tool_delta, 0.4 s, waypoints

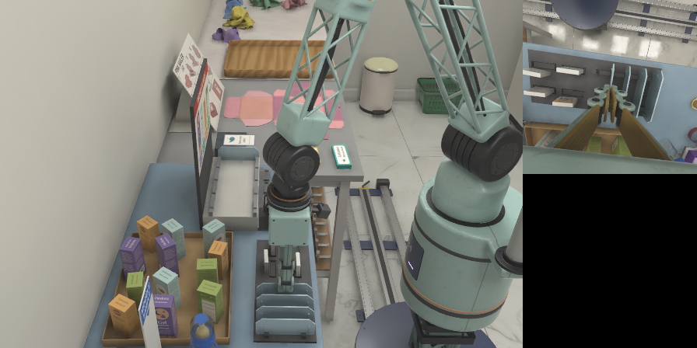R 58 859 818, 0 100 0, -2 0 -100, 1. Camera 914, 0 56 83, 100 0 0

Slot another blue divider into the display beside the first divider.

R498492465500500500499
